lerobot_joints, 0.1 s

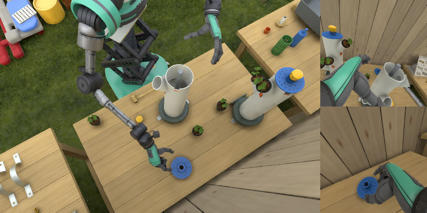R joints 7 40 9 81 23 -30 83, 578 -536 100, 72 29 -63, 38 -92 0, 44, tips 15 6 124, 15 87 125, 6 44 74, -10 40 66, -21 39 60. L joints 79 25 -58 103 74 -54 71, 478 -144 439, -27 -77 -57, -94 34 -1, 96, tips 16 27 114, 21 -121 115, 4 -121 116, -12 -122 112, -28 -115 94. Torso joints 245. Base. Camera 571 -629 1138, -16 29 -95, 88 48 0
{"right_j1.pos": 7.0, "right_j2.pos": 39.7, "right_j3.pos": 8.9, "right_j4.pos": 81.2, "right_j5.pos": 22.7, "right_j6.pos": -30.4, "right_j7.pos": 82.6, "right_grip.pos": 46, "right_thumb_x.pos": 15.2, "right_thumb_y.pos": 6.1, "right_thumb_z.pos": 124.3, "right_index_x.pos": 15.2, "right_index_y.pos": 87.4, "right_index_z.pos": 125.2, "right_middle_x.pos": 6.3, "right_middle_y.pos": 43.6, "right_middle_z.pos": 74.4, "right_ring_x.pos": -10.1, "right_ring_y.pos": 40.3, "right_ring_z.pos": 66.1, "right_little_x.pos": -21.4, "right_little_y.pos": 38.7, "right_little_z.pos": 59.5, "left_j1.pos": 79.4, "left_j2.pos": 24.7, "left_j3.pos": -57.9, "left_j4.pos": 103.3, "left_j5.pos": 73.8, "left_j6.pos": -53.6, "left_j7.pos": 71.2, "left_grip.pos": 100, "left_thumb_x.pos": 15.5, "left_thumb_y.pos": 27.0, "left_thumb_z.pos": 114.2, "left_index_x.pos": 21.1, "left_index_y.pos": -121.1, "left_index_z.pos": 114.5, "left_middle_x.pos": 4.3, "left_middle_y.pos": -121.3, "left_middle_z.pos": 116.2, "left_ring_x.pos": -12.1, "left_ring_y.pos": -122.0, "left_ring_z.pos": 112.2, "left_little_x.pos": -27.8, "left_little_y.pos": -115.0, "left_little_z.pos": 94.1, "t1.pos": 245.2, "forward.pos": 0.0, "left.pos": 0.0, "turn_left.pos": 0.0}

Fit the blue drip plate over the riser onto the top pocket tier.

{"right_j1.pos": 11.3, "right_j2.pos": 32.6, "right_j3.pos": 11.3, "right_j4.pos": 77.2, "right_j5.pos": 10.9, "right_j6.pos": -32.3, "right_j7.pos": 86.9, "right_grip.pos": 46, "right_thumb_x.pos": 15.2, "right_thumb_y.pos": 6.1, "right_thumb_z.pos": 124.3, "right_index_x.pos": 15.2, "right_index_y.pos": 87.3, "right_index_z.pos": 125.2, "right_middle_x.pos": 6.5, "right_middle_y.pos": 43.4, "right_middle_z.pos": 74.5, "right_ring_x.pos": -9.5, "right_ring_y.pos": 40.0, "right_ring_z.pos": 65.8, "right_little_x.pos": -20.8, "right_little_y.pos": 38.6, "right_little_z.pos": 60.1, "left_j1.pos": 79.4, "left_j2.pos": 24.7, "left_j3.pos": -58.0, "left_j4.pos": 103.3, "left_j5.pos": 73.7, "left_j6.pos": -53.6, "left_j7.pos": 71.3, "left_grip.pos": 100, "left_thumb_x.pos": 15.4, "left_thumb_y.pos": 27.2, "left_thumb_z.pos": 114.1, "left_index_x.pos": 21.2, "left_index_y.pos": -120.3, "left_index_z.pos": 114.9, "left_middle_x.pos": 4.3, "left_middle_y.pos": -121.3, "left_middle_z.pos": 116.3, "left_ring_x.pos": -12.1, "left_ring_y.pos": -122.1, "left_ring_z.pos": 112.2, "left_little_x.pos": -28.5, "left_little_y.pos": -117.8, "left_little_z.pos": 91.1, "t1.pos": 245.2, "forward.pos": 0.1, "left.pos": 0.0, "turn_left.pos": 0.0}
